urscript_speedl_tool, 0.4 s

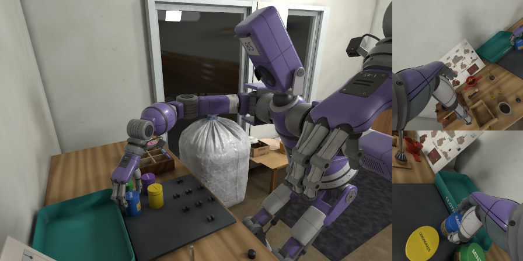R -226 454 602, 0 100 0, -44 0 -90, 54, tips 15 12 125, 24 81 126, 6 80 125, -10 40 66. L 176 169 271, 0 100 0, 93 0 37, 96, tips 15 12 123, 21 -106 124, 4 -106 125, -13 -107 122. Base. Camera 528, -1 36 93, 100 3 0

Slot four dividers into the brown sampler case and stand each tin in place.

speedl(in_tool([0.000, 0.000, 0.001, 0.00, 0.00, 0.00]), a=5) # right
rq_move(148) # right
set_thumb([0.000, 0.011, 0.000]) # right
set_index([0.000, -0.017, 0.000]) # right
set_middle([0.000, -0.015, 0.000]) # right
set_ring([0.000, 0.000, 0.000]) # right
speedl(in_tool([0.000, 0.000, 0.000, 0.00, 0.00, 0.00]), a=5) # left
rq_move(0) # left
set_thumb([0.000, 0.000, 0.000]) # left
set_index([0.000, 0.000, 0.000]) # left
set_middle([0.000, 0.000, 0.000]) # left
set_ring([0.000, 0.000, 0.000]) # left
set_base([0.000, 0.000, 0.000])
